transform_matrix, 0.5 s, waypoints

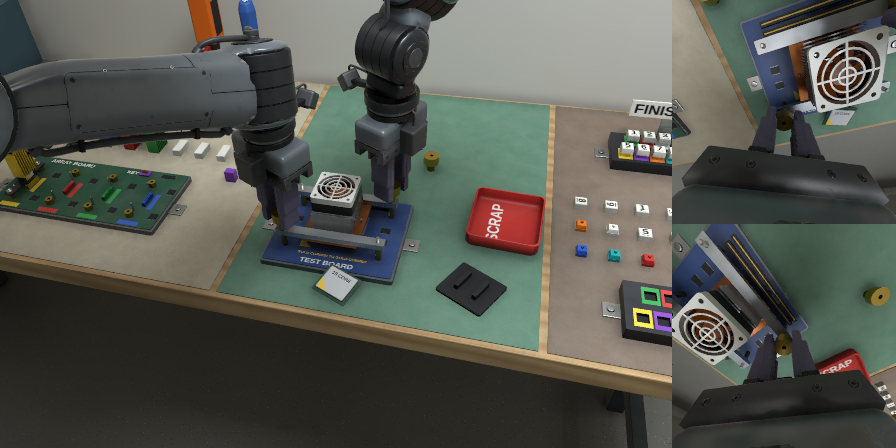R 321 -65 69, 0 0 -100, 90 -44 0, 23. L 232 69 69, -1 0 -100, -44 -90 0, 23. Base. Camera -335 -205 608, 70 24 -67, 28 -96 -6
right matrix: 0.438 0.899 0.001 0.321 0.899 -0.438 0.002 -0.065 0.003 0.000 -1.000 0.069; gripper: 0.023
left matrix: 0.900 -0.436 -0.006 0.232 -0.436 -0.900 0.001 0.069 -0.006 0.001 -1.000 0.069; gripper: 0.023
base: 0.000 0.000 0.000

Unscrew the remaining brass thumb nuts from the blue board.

right matrix: 0.357 0.934 0.001 0.321 0.934 -0.357 0.002 -0.065 0.002 0.001 -1.000 0.069; gripper: 0.035
left matrix: 0.935 -0.356 0.002 0.232 -0.356 -0.935 -0.002 0.070 0.002 0.001 -1.000 0.069; gripper: 0.035
